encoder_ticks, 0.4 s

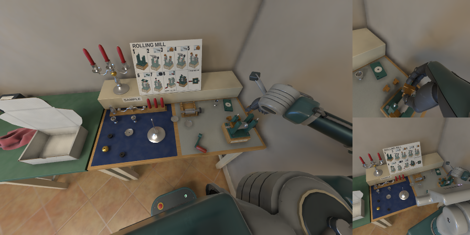R joints 100 112 -106 135 42 -83 114, 346 -470 235, 32 6 -95, 16 -99 -1, 22, tips 15 30 124, 24 66 125, 6 67 125, -10 42 56, -22 42 51. Torso joints 734. Camera 119 -28 664, 55 -18 -82, -31 -95 0
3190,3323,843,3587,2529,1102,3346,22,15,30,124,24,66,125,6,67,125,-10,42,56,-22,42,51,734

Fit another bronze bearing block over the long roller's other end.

3203,3317,802,3532,2513,1002,3499,7,17,47,119,23,58,123,6,58,122,-11,41,57,-22,42,51,734
